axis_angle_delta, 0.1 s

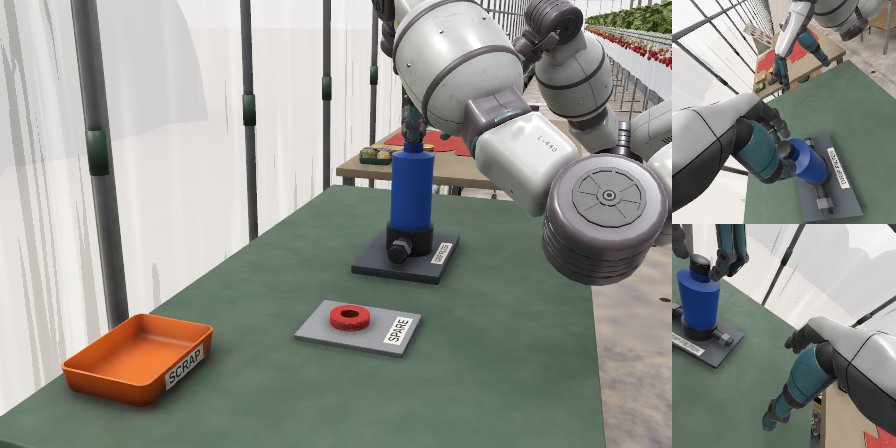R 669 -180 954, 0 0 -100, 100 0 0, 119, tips 21 -14 152, 30 130 154, 6 130 155. L 762 57 993, 0 1 -100, -17 99 1, 42, tips 22 -27 153, 34 -90 154, 9 -90 154. Base. Camera 556 1124 1171, 29 -91 -31, -95 -31 1

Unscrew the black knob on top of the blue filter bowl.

right position: 0.0 0.0 0.0; rotation: 0.86 0.51 0.08 0.1; thumb: 0.0 0.0 0.0
left position: 0.1 -0.1 0.0; rotation: 0.00 0.02 -1.00 26.0; gripper: 4.3; thumb: 0.0 0.0 0.0; index: 0.0 -0.1 0.0; middle: 0.0 0.0 0.0
base: 0.0 0.0 0.0
